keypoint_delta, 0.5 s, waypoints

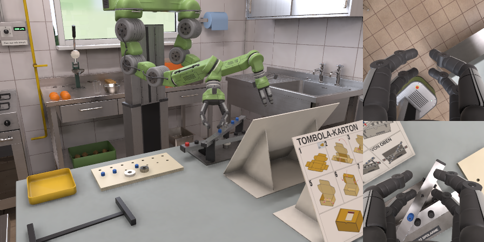R 127 389 1146, -2 87 -50, -100 0 3, 32, tips 18 -25 146, 18 24 147, -18 21 146, -18 -20 146. L 476 416 1615, 34 94 -4, -8 -1 -100, 17, tips 18 16 146, 18 -17 147, -18 -16 147, -18 17 147. Base. Camera 554, 0 31 95, 100 1 0

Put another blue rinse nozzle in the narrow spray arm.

R396513439499500496490501502t500500500i500501500m500503500r500496500 L500500500500500504499500495t500500500i500500500m500499500r500500500 B500500500
